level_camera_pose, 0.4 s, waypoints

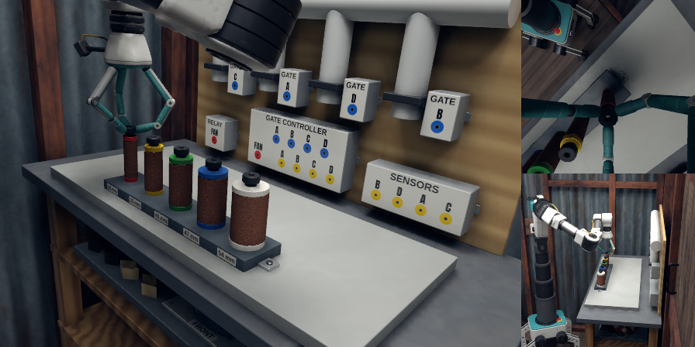R -237 223 781, -1 100 0, 47 0 88, 20, tips 0 -16 166, 15 8 167, -14 9 166. Base. Camera 1196, 2 32 95, 100 -7 0
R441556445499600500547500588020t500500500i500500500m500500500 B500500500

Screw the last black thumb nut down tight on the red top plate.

R441556445500600500600500501005t500510494i487493493m512493494
